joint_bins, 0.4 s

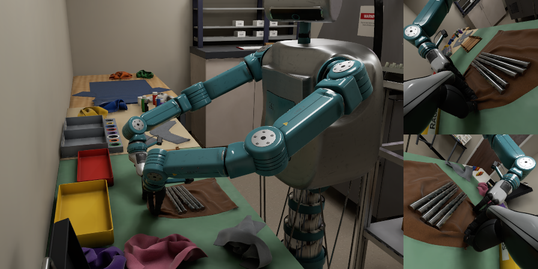R joints 69 12 -73 44 102 -62 -74, 558 -48 14, 1 4 -100, -3 100 4, 0, tips 16 43 122, 20 55 124, 4 54 124. L joints 66 18 -72 54 99 -60 -67, 546 68 13, 0 -4 -100, -3 100 -4, 0, tips 14 -42 122, 21 -53 124, 4 -53 123. Torso joints 341. Base. Camera 712 1114 589, -27 -91 -31, -96 28 0

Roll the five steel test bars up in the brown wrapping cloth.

127 161 123 200 108 148 161 0 128 129 128 128 128 128 128 127 128 133 159 115 195 106 154 169 1 128 127 128 128 129 128 128 129 128 128 128 128 128
